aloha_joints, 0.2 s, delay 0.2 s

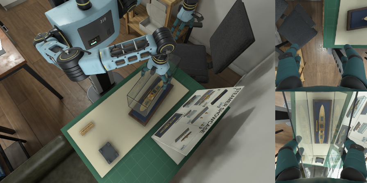R joints 111 2 -92 61 109 -100 49, 499 28 1101, -1 -1 -100, 98 21 -1, 99, tips 18 -57 132, 19 58 132, -19 58 132, -19 -58 132. L joints 149 81 -126 115 107 -106 124, 378 367 1083, 0 0 -100, 0 -100 0, 112, tips 19 66 131, 19 -66 131, -19 -66 131, -19 66 131. Torso joints 677. Base. Camera 702 -278 1687, -32 30 -90, 69 72 0
[2.593, 1.410, -2.204, 2.009, 1.866, -1.852, 2.162, 1.00, 0.019, 0.066, 0.131, 0.019, -0.066, 0.131, -0.019, -0.066, 0.131, -0.019, 0.066, 0.131, 1.942, 0.042, -1.598, 1.073, 1.906, -1.742, 0.847, 0.89, 0.018, -0.057, 0.132, 0.019, 0.058, 0.132, -0.019, 0.058, 0.132, -0.019, -0.058, 0.132, 0.677, 0.000, 0.000, 0.000]

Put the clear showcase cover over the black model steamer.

[2.594, 1.412, -2.203, 2.010, 1.866, -1.853, 2.162, 1.00, 0.019, 0.066, 0.131, 0.019, -0.066, 0.131, -0.019, -0.066, 0.131, -0.019, 0.066, 0.131, 1.938, 0.022, -1.597, 1.051, 1.904, -1.736, 0.875, 0.76, 0.018, -0.031, 0.134, 0.019, 0.015, 0.133, -0.019, 0.015, 0.132, -0.019, -0.015, 0.133, 0.677, 0.000, 0.000, 0.000]
